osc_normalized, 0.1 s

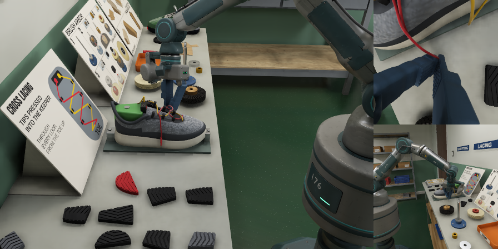R 543 -328 893, 13 34 -93, 51 -83 -23, 0. Base. Camera 849 650 1502, -29 -79 -54, -94 34 2

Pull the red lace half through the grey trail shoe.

[-0.001, 0.001, -0.004, 0.000, 0.000, 0.000, 0.99, 0.000, 0.000, 0.000]
